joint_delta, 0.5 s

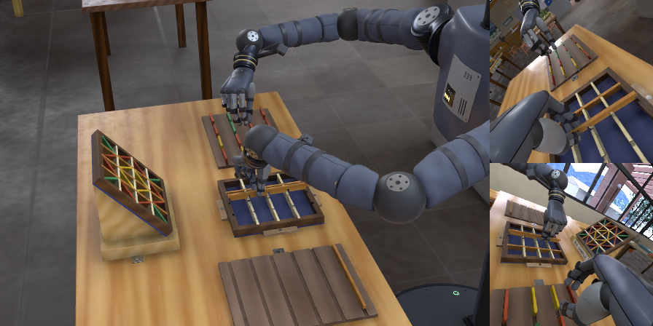R joints 51 68 -52 86 124 -60 -51, 540 -319 96, 0 34 -94, 57 77 28, 23, tips 15 28 124, 24 66 125, 6 67 125, -10 40 66, -22 39 59. L joints 72 15 -75 72 94 -62 -40, 564 -59 49, -1 -3 -100, -3 100 -3, 2, tips 15 -38 125, 24 -54 126, 7 -55 126, -10 -41 58, -22 -41 52. Torso joints 624. Base. Camera 832 1222 929, -16 -84 -53, -98 20 -3

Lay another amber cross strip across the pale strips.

R500500500500500500501501t500500500i500500500m500500500l500500500 L503489491494488499503498t501491497i500503498m499506497r500499500l501501500 B500500500
